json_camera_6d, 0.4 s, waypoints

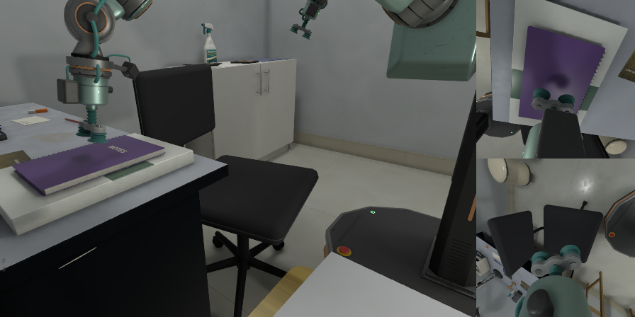R 213 -430 983, -40 83 39, 91 41 5, 40. L -258 -37 501, -12 96 27, -76 -26 60, 40. Camera 926, -3 -93 -37
{"right": {"position": [0.213, -0.430, 0.983], "rotation": [0.120, -0.374, 0.919, 0.910, 0.412, 0.049], "gripper": 0.040}, "left": {"position": [-0.258, -0.037, 0.501], "rotation": [-0.640, 0.134, -0.756, -0.759, -0.262, 0.596], "gripper": 0.040}}

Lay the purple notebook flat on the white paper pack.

{"right": {"position": [0.214, -0.430, 0.983], "rotation": [0.120, -0.375, 0.919, 0.909, 0.413, 0.050], "gripper": 0.040}, "left": {"position": [-0.184, -0.086, 0.505], "rotation": [-0.611, 0.019, -0.791, -0.729, -0.404, 0.553], "gripper": 0.040}}
